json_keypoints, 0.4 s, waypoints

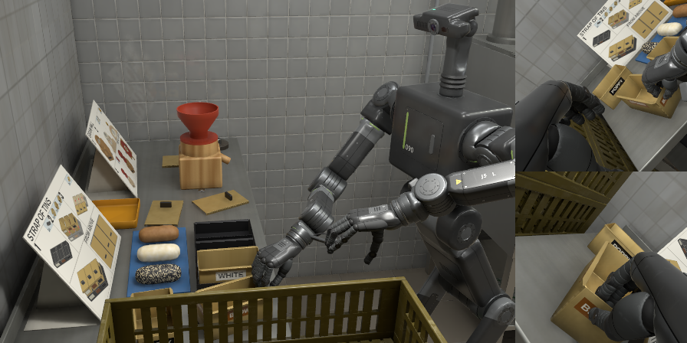R 556 84 73, 34 8 -94, 91 21 35, 0, tips 15 42 124, 20 55 125, 4 53 125, -12 52 122, -28 55 109. L 434 250 258, 31 -10 -95, -80 51 -32, 71, tips 15 -4 125, 21 -90 126, 4 -90 125, -12 -91 122, -27 -92 108. Base. Camera 1010 1111 900, -35 -84 -41, -93 38 1
{"right": {"points": [516.1, 74.7, 185.8, 547.2, 82.3, 69.8, 565.5, 86.5, 76.7], "thumb": [15.4, 42.2, 123.6], "index": [19.8, 55.1, 125.3], "middle": [4.0, 53.4, 124.7], "ring": [-12.4, 52.2, 122.1], "little": [-27.7, 55.2, 108.9]}, "left": {"points": [396.7, 262.1, 371.1, 397.3, 273.4, 243.2, 470.3, 226.9, 271.9], "thumb": [15.1, -3.8, 124.7], "index": [21.0, -90.0, 125.6], "middle": [4.1, -90.0, 125.3], "ring": [-12.5, -90.9, 121.6], "little": [-27.2, -91.7, 108.3]}, "base": [0.0, 0.0, 0.000]}

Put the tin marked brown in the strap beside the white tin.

{"right": {"points": [514.9, 74.4, 217.6, 545.9, 81.6, 101.4, 564.4, 85.8, 108.3], "thumb": [19.2, 74.9, 105.9], "index": [19.8, 34.2, 115.3], "middle": [4.7, 44.6, 120.1], "ring": [-11.3, 46.5, 119.7], "little": [-26.8, 53.2, 108.9]}, "left": {"points": [396.5, 261.8, 371.3, 397.0, 273.2, 243.4, 470.2, 226.6, 272.1], "thumb": [15.3, -3.6, 124.7], "index": [21.0, -89.6, 125.6], "middle": [4.1, -90.1, 125.3], "ring": [-12.5, -90.8, 121.6], "little": [-27.3, -92.8, 108.2]}}
